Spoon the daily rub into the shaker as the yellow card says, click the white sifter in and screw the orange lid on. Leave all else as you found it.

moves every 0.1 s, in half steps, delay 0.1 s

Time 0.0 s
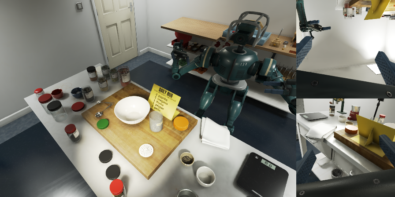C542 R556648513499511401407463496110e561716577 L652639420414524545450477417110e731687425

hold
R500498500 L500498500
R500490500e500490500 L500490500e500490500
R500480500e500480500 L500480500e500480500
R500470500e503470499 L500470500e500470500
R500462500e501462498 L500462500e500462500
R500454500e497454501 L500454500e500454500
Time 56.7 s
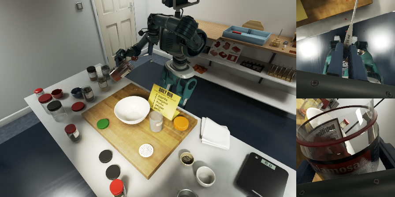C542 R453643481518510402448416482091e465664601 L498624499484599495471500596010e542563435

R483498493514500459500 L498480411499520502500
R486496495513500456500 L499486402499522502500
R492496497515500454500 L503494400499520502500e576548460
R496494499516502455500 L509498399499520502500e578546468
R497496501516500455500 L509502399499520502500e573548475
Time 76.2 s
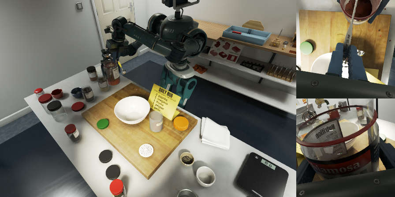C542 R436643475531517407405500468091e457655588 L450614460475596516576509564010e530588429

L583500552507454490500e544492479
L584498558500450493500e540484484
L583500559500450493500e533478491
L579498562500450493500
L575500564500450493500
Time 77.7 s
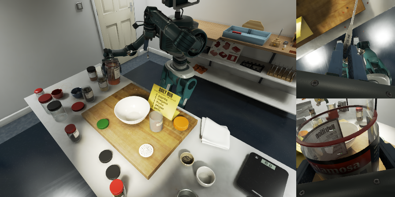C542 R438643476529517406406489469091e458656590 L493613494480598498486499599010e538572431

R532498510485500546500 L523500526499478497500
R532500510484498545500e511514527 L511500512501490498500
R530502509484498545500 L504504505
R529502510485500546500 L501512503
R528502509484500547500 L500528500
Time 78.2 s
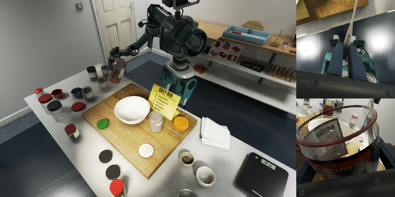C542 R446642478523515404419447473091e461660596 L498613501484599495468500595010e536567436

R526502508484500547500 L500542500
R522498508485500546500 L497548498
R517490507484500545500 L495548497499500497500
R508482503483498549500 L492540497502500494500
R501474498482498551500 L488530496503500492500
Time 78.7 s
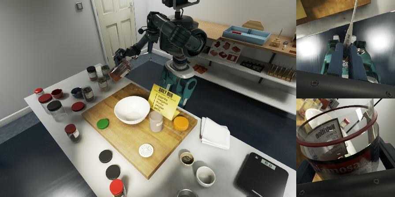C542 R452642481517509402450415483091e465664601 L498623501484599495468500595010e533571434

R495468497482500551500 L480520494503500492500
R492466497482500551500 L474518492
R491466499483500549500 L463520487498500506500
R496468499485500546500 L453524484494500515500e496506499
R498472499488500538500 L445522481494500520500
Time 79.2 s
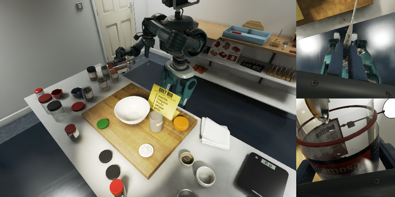C542 R451634480515501401494400498091e465664600 L492630499488599496468500595010e530576434

R500476500490500529500 L443518480492500522500
R500486500492500519500 L443516480494500520500
R500494500496500509500 L445514481495500518500
L453514484494500520500
L462514488492500522500
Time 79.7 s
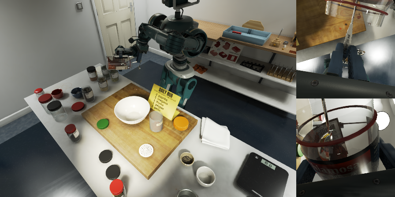C542 R451629480515497401517402506091e464663599 L477635494471595490468500595010e528579434

R500500500501500498500 L471512492495500518500
R502504501502500494500 L478510492496500512500
R502512501504500483500 L487504494500500500500
R502518501508500474500 L497496498505500489500
R502524501511500466500 L509490504508500478500e499490504
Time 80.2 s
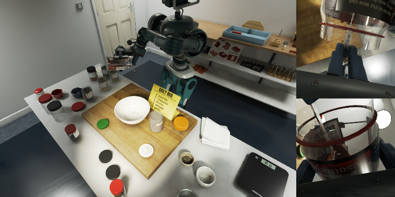C542 R451631480515498401512401504091e464664599 L470638491460591487468500595010e527581434

R503528499514500461500 L523488509507500476500
R504530501514500459500 L537486513508500478500
R506528502514500459500 L549488517506500480500
R508526503513500463500 L560484519506500485500
R506520502512500469500 L565478523502500489500
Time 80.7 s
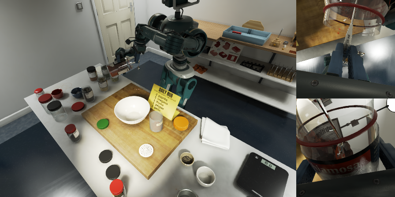C542 R452638480515504401476403492091e465664601 L477635494478597493468500595010e528579434

R506516502509500477500 L567472522
R506512502505500482500 L569468523499500497500
R503508502505500486500 L561468520501500498500
R503504502502500489500 L549474517
R502502501502500494500 L529484510
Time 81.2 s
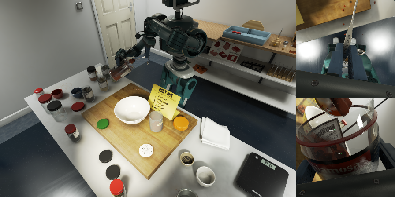C542 R453642481517508402455412485091e466665601 L494628500483598494468500595010e532574434

L514492505e508488503
R500500500
L502500501
hold
hold
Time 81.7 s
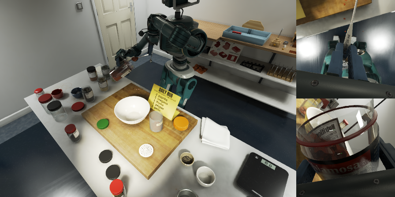C542 R454643481517509402453413484091e466665601 L498626501483598494468500595010e534571434

hold
R492500497502500494500 L501490488500502500500
R483498496505502486500 L499482473500506500500
R473492493507504476500 L497476447501514503500
R465490498507506466500 L498474426501518503500
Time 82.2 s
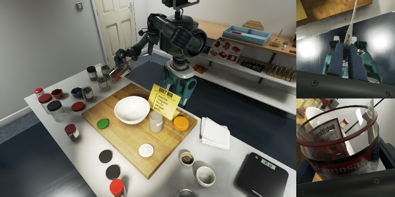C542 R452643481517510402448416483091e466664601 L498624499483598495470500595010e536572432

R465490515504514459500 L501478411499520502500
R473494532502524458500e509500540 L501486403499520502500
R483508549500532458500 L502494402499520502500
R494522559498534457500 L506498400498520503500
R496532563498534457500 L509502399498522503500
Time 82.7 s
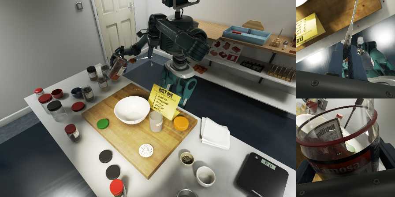C542 R444642486504509400420441492091e467664607 L498619475481598499488498599010e555583420

R495538560498534457500 L511504399499522502500
R494548559496536456500 L513506400499520502500e573532492
R491556559497536454500 L515510401498520503500e570530497
R491564559498534457500 L518510403498522503500e563530500
R492570558499530463500e618534498 L518514403499522502500e554526503
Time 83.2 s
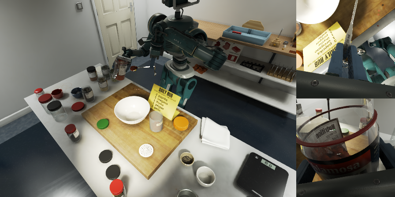C542 R443653503476510404405477522091e489675618 L501621449479598503508498600010e576593417

R499580555500524471500 L521516403499520502500e550522505
R505586549500516478500 L522518404499522502500
R508576537500508490500 L524520405499522502500
R507564525 L526524406498522503500
R506546512 L527528407498522503500
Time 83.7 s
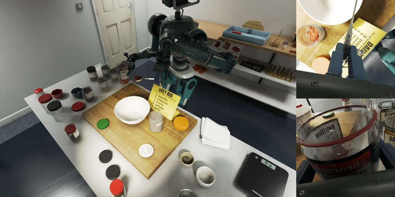C542 R443673516461517410408500540091e511677624 L507626423479597508528498596010e588599418

R504528505 L529528408499522502500
R502514501501500498500 L530532411499522502500
L533538413499522502500
R500502500 L533544416498522503500
L533550421498524503500
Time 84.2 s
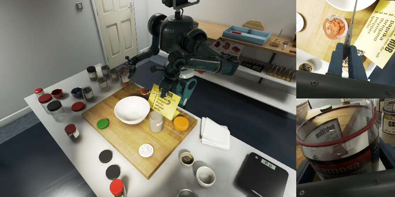C542 R444680518461518410408500540091e511676627 L515634399479597513547498588010e593603419

L530560428499524502500
L524568437496524502500
L514564451488524506500
L505554465478522511500
L499534477462520520500
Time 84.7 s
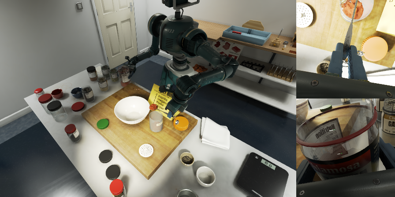C542 R444680518461518410408500540091e511676627 L523650381479597515565503576010e593605419

L493514485448520530500
L491498492441520537500
Re501500498 L492492497438520537500e588504548
L493488500437520539500e581504551
L492486502438520540500e571504552
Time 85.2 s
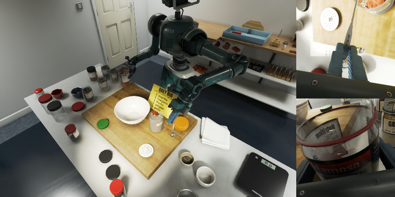C542 R444680518461518410408500540091e511676627 L522655376454586477570551550010e611606427

Re497498505 L493488503438522540500e558506547
L493488503440524541500e543510539
Re498496503 L491486503443528544500e530518528
L492490504446532543500e515534517
L492486504445534545500
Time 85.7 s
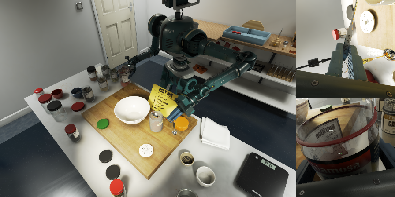C542 R444680518461518410408500540091e510676627 L520652377422541454548587496010e625609438

L495488504444534542500
L495488507444534542500
L496490509446534543500
L499488509451530539500
L500488507456526535500
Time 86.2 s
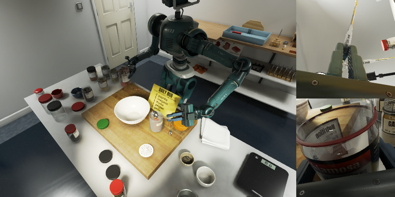C542 R444680518461518410408500540091e510675628 L518650378404487476503582443010e617614432

L499492509460524533500
L499496509464522531500e386514458
L500498510472518527500e420530479
L502500508484512516500e460528492
L499500504493506507500
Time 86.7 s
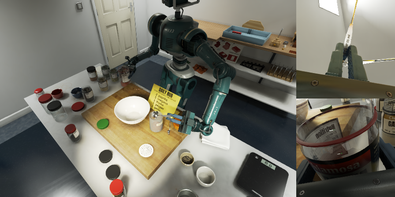C542 R444680518461518410408500540091e510675628 L518648380410457507469553421010e589612418

hold
hold
hold
hold
hold
hold
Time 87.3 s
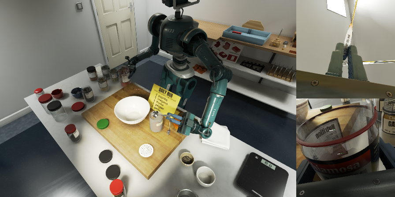C542 R444680518461518410408500540091e510675628 L518647380411455511465550421010e587614418

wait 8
R500502500500500500516 L499500497510494492500
L499500494521486483500e563482514
L500500490536478472500
L498502489549470461500
R502494501 L500504490557466456500
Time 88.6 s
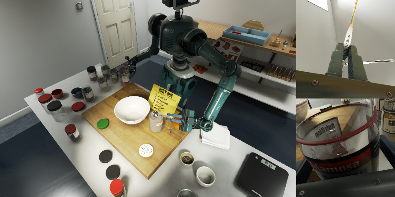C542 R444680518461518410408500540107e510675628 L518648379406468491484569429010e599611421

R502492504 L503506492558466455500
R504480515 L503506492555468455500
R506466526 L505506493554468457500
R508462535 L507506497549470461500
R504464539 L506502502542476468500
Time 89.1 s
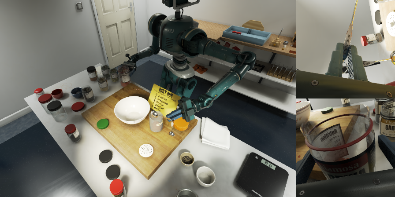C542 R445675522461518410408500540107e512674630 L519649377411520458533591474010e623607436

R502464543 L505502503535480473500
R501464544 L505502503533480477500
R487466554503502499500 L505488513536474479500
R465466568507504497500 L503466531542466481500
R437472563512506494500 L499446555545460485500
